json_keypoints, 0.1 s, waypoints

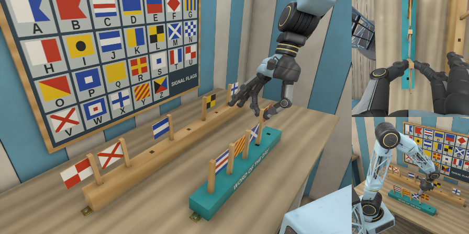R 486 -2 166, -8 35 -94, 92 40 7, 6, tips 0 -15 176, 30 99 175, 0 15 178, -30 94 176. Base. Camera 8 474 476, 83 -31 -46, -37 -93 -4
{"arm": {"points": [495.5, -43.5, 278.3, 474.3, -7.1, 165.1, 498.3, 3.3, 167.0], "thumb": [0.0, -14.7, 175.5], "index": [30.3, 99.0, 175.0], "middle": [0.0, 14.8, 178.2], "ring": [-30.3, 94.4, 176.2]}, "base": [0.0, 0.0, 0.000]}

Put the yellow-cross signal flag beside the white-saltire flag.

{"arm": {"points": [495.5, -42.3, 265.0, 477.1, -4.7, 152.1, 495.4, 3.2, 153.5], "thumb": [0.0, -1.1, 169.2], "index": [30.3, 98.8, 175.1], "middle": [0.0, -7.9, 167.5], "ring": [-30.3, 94.0, 176.3]}, "base": [-0.8, 0.0, 0.000]}
